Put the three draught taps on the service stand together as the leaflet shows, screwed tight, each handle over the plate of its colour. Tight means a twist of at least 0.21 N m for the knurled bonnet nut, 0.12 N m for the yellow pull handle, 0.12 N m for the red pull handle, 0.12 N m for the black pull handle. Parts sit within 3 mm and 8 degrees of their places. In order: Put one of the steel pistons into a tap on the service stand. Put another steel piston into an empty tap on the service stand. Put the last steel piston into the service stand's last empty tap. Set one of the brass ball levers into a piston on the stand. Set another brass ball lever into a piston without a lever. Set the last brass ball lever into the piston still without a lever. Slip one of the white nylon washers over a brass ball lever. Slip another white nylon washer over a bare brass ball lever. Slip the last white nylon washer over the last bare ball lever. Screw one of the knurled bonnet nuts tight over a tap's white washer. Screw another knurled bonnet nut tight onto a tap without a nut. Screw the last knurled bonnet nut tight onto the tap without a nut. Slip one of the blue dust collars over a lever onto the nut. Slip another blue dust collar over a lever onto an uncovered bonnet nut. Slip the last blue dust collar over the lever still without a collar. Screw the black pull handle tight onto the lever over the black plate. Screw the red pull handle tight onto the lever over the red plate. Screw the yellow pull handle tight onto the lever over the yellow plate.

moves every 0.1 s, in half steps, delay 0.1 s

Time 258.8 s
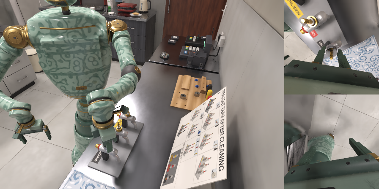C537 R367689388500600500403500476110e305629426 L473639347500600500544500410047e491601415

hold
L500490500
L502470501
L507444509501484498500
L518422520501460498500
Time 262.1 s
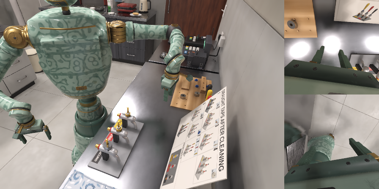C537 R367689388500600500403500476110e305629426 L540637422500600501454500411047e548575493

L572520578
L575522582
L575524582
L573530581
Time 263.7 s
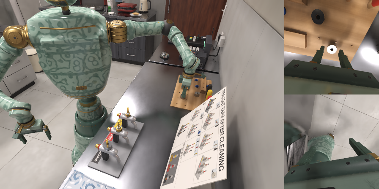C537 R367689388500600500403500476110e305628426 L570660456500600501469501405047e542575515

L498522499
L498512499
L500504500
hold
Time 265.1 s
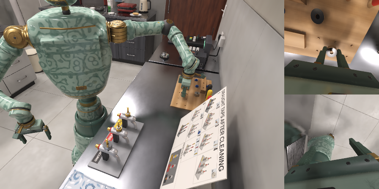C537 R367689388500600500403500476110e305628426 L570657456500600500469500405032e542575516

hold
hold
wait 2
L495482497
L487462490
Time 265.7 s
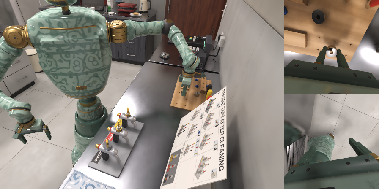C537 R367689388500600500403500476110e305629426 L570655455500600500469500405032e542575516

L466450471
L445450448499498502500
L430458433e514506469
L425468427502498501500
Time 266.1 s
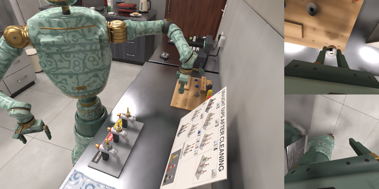C537 R367689388500600500403500476110e305628426 L560646446500600500470500405033e543574514

L423472426502498501500
L420474427499498502500
L420472427499498502500
L420472427500496500500
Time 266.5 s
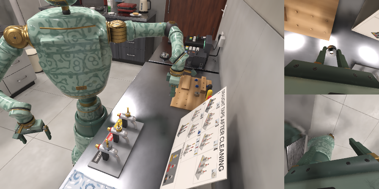C537 R367689388500600500403500476110e305628426 L543640430500600500471500404033e547575501

L420472427
L420472427499498502500
L420472427499498502500
L423472426500498500500e495490404
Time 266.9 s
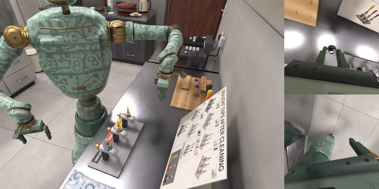C537 R367689388500600500403500476110e305628426 L527634414500600500473500404033e548575482

L423472426500498500500
L420472427500496500500
L421472430
L422472428499498502500
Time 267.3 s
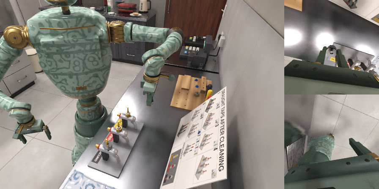C537 R367689388500600500403500476110e305629426 L510628398500600501475501403033e544572460

L422472428499498502500
L422472428
L420472427498498499500
L422476428497496501500
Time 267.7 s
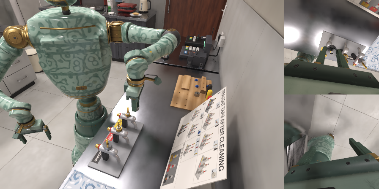C537 R367689388500600500403500476110e305629426 L496623384500600502477501403033e537569445

L429490432
L439506443
L463520464
L484526484
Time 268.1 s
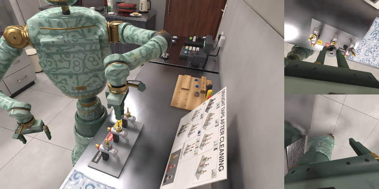C537 R367689388500600500403500476110e305629426 L481623370500600501478501402032e523567428

L498518496
hold
L501500503500498500500
hold
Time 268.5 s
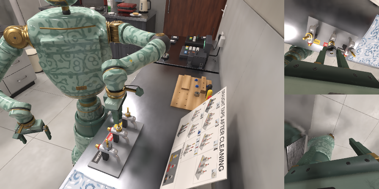C537 R367689388500600500403500476110e305629426 L481626369499600500479500402032e523569428

hold
L502512501
L502528501
L500540500
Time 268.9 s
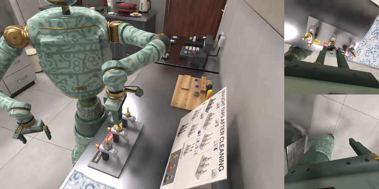C537 R367689388500600500403500476110e305628426 L481628369499600501479501402032e523569428

L500542500
L499534502
L500522500
L500516500
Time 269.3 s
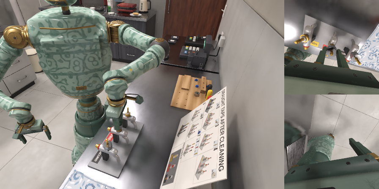C537 R367689388500600500403500476110e305629426 L481636369499600501479501402032e523575427

L499514502
hold
hold
L500502500500550500500
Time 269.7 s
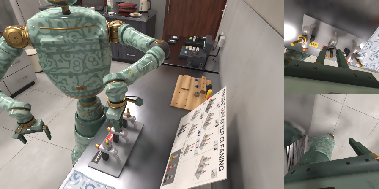C537 R367689388500600500403500476110e305628426 L481638369499600501479500402033e522575427

L500502500500600500500
L500502500500622500500
L499502502499624502500
L499502502499624502500e500536504
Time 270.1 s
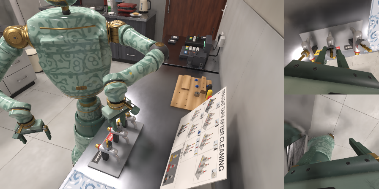C537 R367689388500600500403500476110e305629426 L481638369500600501415500447033e522580427

L499502502499624502500
L499502502499622502500
L499502502500622500500
L499502502500624500500
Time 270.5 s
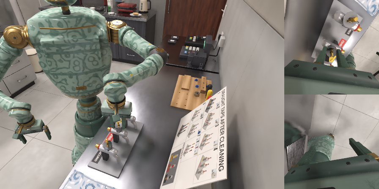C537 R367689388500600500403500476110e305628426 L481638369501600501406500533033e522586428

L499502502499624502500
L501502503499624502500
L501502503500624500500e492534502
L502502501500622500500
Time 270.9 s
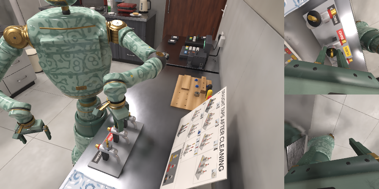C537 R367689388500600500403500476110e305629426 L481638369500600500468500595033e520592428

L500502500500622500500
L500502500499624502500
L500502500499624502500
L500502500497622501500e486534503
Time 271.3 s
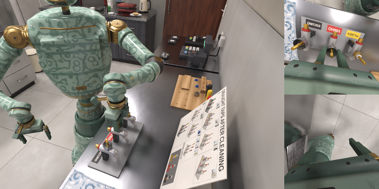C537 R367689388500600500403500476110e305629426 L481638369500600500544500590033e519596428

L500502500497622501500
L500502500499624502500
L500502500499624502500
L500502500499622502500
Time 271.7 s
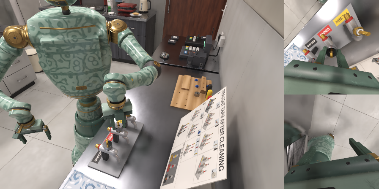C537 R367689388500600500403500476110e305628426 L481638369500600500599500511033e516603429

L500502500499622502500e496510502
L500500500499624502500e502502501
L500500500499624502500e499504502
L500500500499622502500
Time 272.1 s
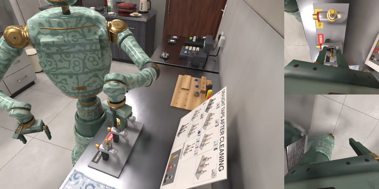C537 R367689388500600500403500476110e305629426 L481638369500600500570500429032e515604429

L500500500499614502500
L500500500499572502500
L500500500499528502500
hold
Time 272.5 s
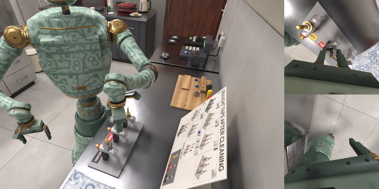C537 R367689388500600500403500476110e305628426 L481638369500600500523500403033e513607429

L500500500500500500500
L499500502500500500514
L499500502500500500512
hold
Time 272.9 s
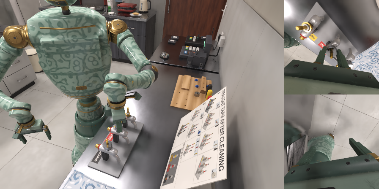C537 R367689388500600500403500476110e305628426 L481638369499600500522500402045e513608429

L500500500
L500500500500490500514
L500500500501450498500
L500498500501406498500
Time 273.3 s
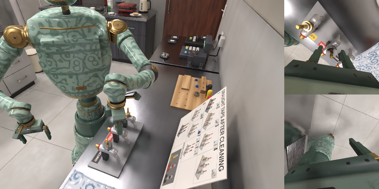C537 R367689388500600500403500476110e305628426 L481638369499600500529500404059e513607429

L500498500501382498500e517474499
L501498503500378500500
L501498503500378500500
L502498501500378500500
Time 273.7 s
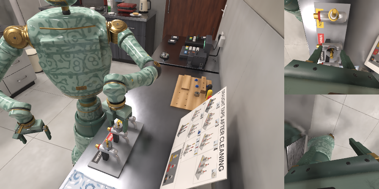C537 R367689388500600500403500476110e305629426 L481638369500600500595500469059e517600429

L500500500500378500500
L500498500500378500500e508478498
L500498500500378500500
L500498500502380501500
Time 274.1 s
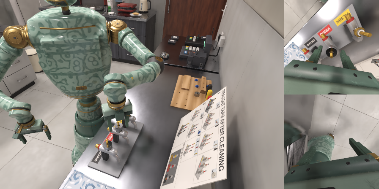C537 R367689388500600500403500476110e305628426 L481638369500600500583500555059e520595429

L500500500502378501500
L499500502501378498500
L501498503501378498500
L499498502500378500500
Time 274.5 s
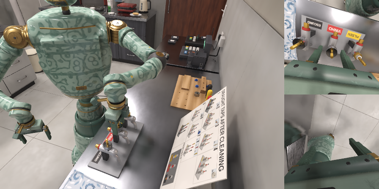C537 R367689388500600500403500476110e305629426 L481639369500600500509500600059e521589428

L500498500500380500500
L502498501500380500500
L502498501502378501500
L500498500502378501500e501482498
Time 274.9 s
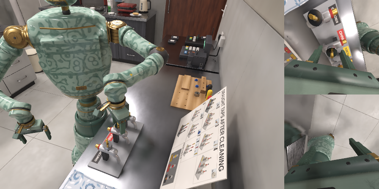C537 R367689388500600500403500476110e305629426 L481638369500600500428500569059e522583428

L500498500500378500500
L499500502500378500500
L499500502500378500500
L500498500500386500467
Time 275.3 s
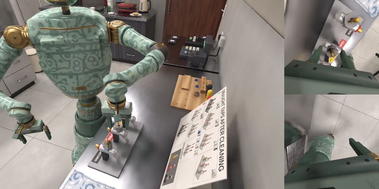C537 R367689388500600500403500476110e305629426 L481639369500600500400500497059e523580428

L500498500500428500500
hold
hold
L501500503500508500500
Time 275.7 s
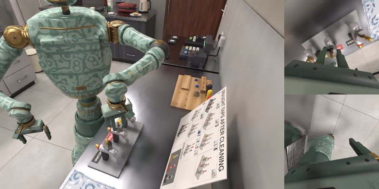C537 R367689388500600500403500476110e305629426 L481638369500600500410500456032e522576427

L501500503500550500492
L501500503500596500500
L501500503500618500500
L501500503500622500500
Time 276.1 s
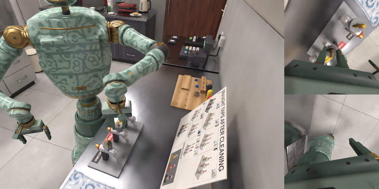C537 R367689388500600500403500476110e305629426 L481638369500600500401500512032e523580428

L501500503500622500500
L502500501500622500500
L502500501500622500500
L502500501500622500500
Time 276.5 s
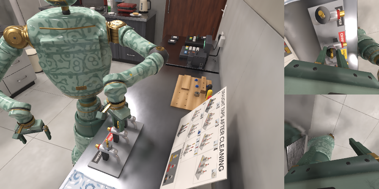C537 R367689388500600500403500476110e305629426 L481639369500600500438500579032e522584428

L502500501500622500500
L502500501499622502500
L502500501499622502500
L502500501500622500500e492532502
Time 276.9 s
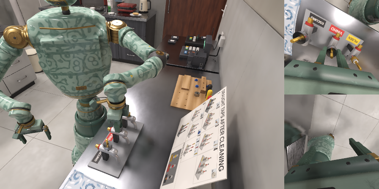C537 R367689388500600500403500476110e305629426 L481639369500600500523500597032e521589428

L502500501500622500500
L502500501499622502500
L502500501499622502500
L502500501499622502500
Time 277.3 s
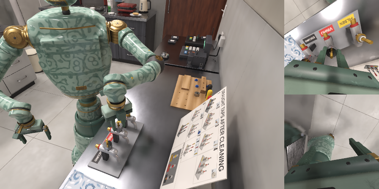C537 R367689388500600500403500476110e305629426 L481639369500600501591500542032e520595428

L500500500499620502500
L500500500499622502500e485532502
L500500500499622502500
L500500500498622503500
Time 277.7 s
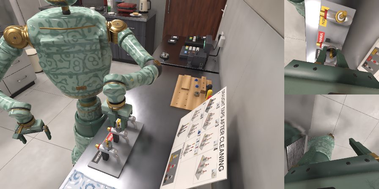C537 R367689388500600500403500476110e305628426 L481639369501600501584500446032e516602429

L500500500498622503500
L500500500499614502500e480530502
L500500500500572500500
hold
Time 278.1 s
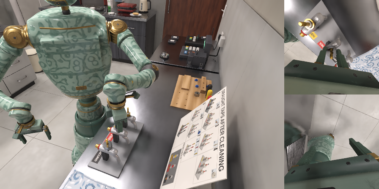C537 R367689388500600500403500476110e305628426 L481639369500600500524500403032e513607429

L500500500500504500500
hold
hold
L500500500500500500514
L500500500500500500512
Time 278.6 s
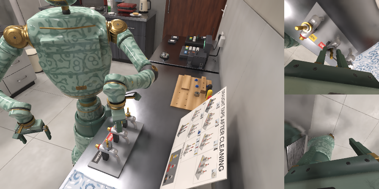C537 R367689388500600500403500476110e305628426 L481639369500600500523500403032e513607429

hold
L499498502
L499498502500492500514
L499498502500450500500
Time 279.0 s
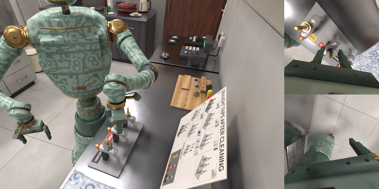C537 R367689388500600500403500476110e305628426 L481639369500600500523500403044e513607429

L500500500500404500500
L502498501500382500500e517476499
L502498501500380500500
L499498502500378500500
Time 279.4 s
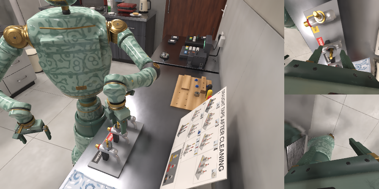C537 R367689388500600500403500476110e305628426 L481639369500600500572500431058e516603429

L500498500500378500500
L499500502502378501500
L500498500502378501500
L500498500500378500500e508478498
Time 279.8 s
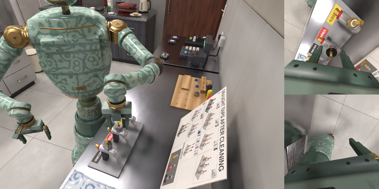C537 R367689388500600500403500476110e305628426 L481639369500600500597500525058e519595429

L502498501501378498500
L501500503501380498500
L500498500500380500500
L499498502500378500500
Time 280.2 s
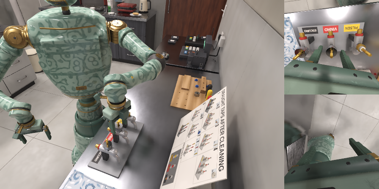C537 R367689388500600500403500476110e305629426 L481639369500600500541500591058e521590428

L499498502500378500500
L500498500500378500500
L500498500502378501500
L502500501502378501500
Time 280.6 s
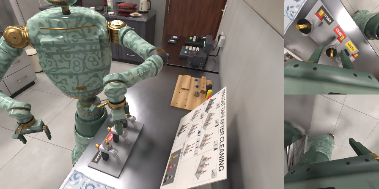C537 R367689388500600500403500476110e305629426 L481639369500600500454500589058e522584428

L502500501500378500500e501482498
L499498502500378500500
L499498502500378500500
L500498500500378500500
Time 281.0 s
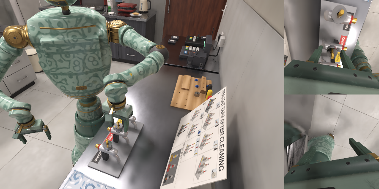C537 R367689388500600500403500476110e305628426 L481639369500600500405500531058e523581428

L500498500500388500467
L500500500500430500500
L499500502502474501500
hold
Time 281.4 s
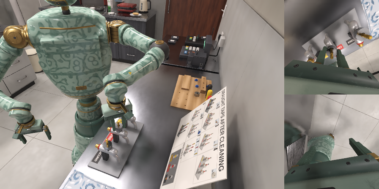C537 R367689388500600500403500476110e305628426 L481639369500600500409500458032e522576427

L502500501500508500500
L501500503500550500500
L501500503500596500490
L501500503500618500500
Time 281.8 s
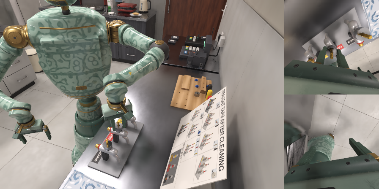C537 R367689388500600500403500476110e305628426 L481639369500600500402500479032e522578427

L502500501500622500500
L502500501499622502500
L502500501499622502500
L502500501499622502500
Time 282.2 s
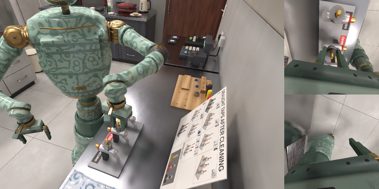C537 R367689388500600500403500476110e305628426 L481639369500600500422500563032e522584428

L502500501500622500500
L502500501500622500500
L502500501500622500500
L502500501499622502500
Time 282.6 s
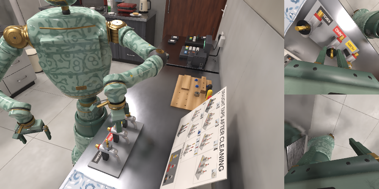C537 R367689388500600500403500476110e305628426 L481639369500600500501500600032e521589428

L502500501499622502500
L502500501497622501500e492532502
L502500501497622501500
L503500499497622501500
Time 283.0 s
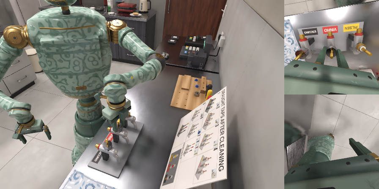C537 R367689388500600500403500476110e305628426 L481639369500600501572500570032e520593428

L503500499497622501500
L502500501499622502500
L500500500499620502500e485532502
L500500500499622502500
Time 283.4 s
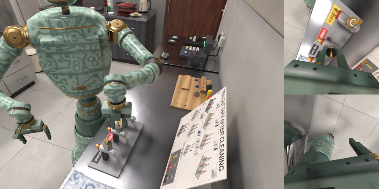C537 R367689388500600500403500476110e305628426 L481639369500600501599500487032e518598429

L500500500499622502500
L500500500499622502500
L500500500499614502500e482532503
L500500500499572502500
